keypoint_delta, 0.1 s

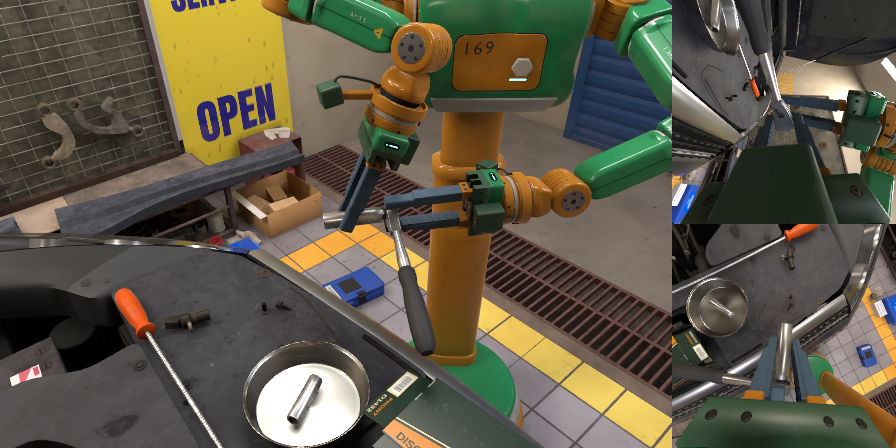R -5 371 555, -39 92 -3, -10 -2 99, 20. L 56 374 560, -100 3 -9, -2 -99 -11, 27. Camera 1372, -3 57 82, 100 5 0

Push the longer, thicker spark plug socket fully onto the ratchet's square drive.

R508499501497501519501501480 L500500500500509502500489499
